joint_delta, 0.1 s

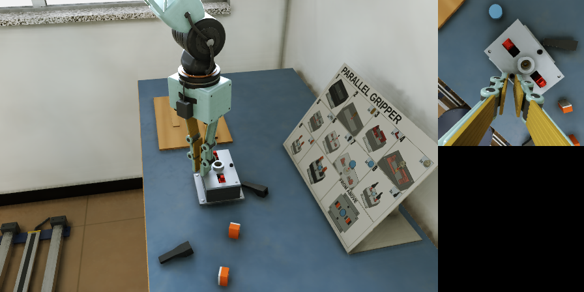R joints -17 36 107 0 36 -23, 737 216 96, 0 0 -100, 64 -76 0, 13. Torso joints 22. Camera 628 -513 710, 16 78 -60, 98 -20 1

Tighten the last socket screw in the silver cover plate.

R503502496501503301500
